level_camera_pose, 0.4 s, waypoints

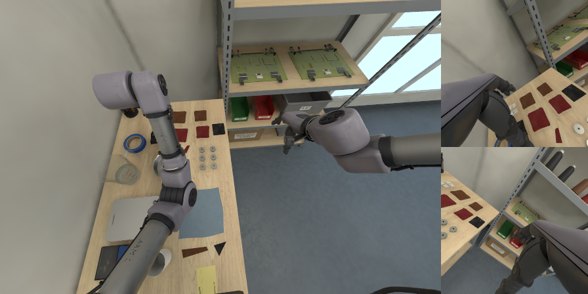R 213 447 262, 0 100 0, -10 0 99, 96, tips 15 -12 123, 26 105 124, 5 106 125, -16 106 122, -40 102 103. L -210 424 357, 2 100 2, 11 2 -99, 96, tips 15 12 123, 26 -105 124, 5 -106 125, -16 -106 122, -40 -102 103. Base. Camera 895, 0 90 44, 100 0 0
R553612315500600500490500599096t500500500i500500500m500500500r500500500l500500500 L447606339502600502511502401096t500500500i500500500m500500500r500500500l500500500 B500500500

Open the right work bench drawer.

B501475539
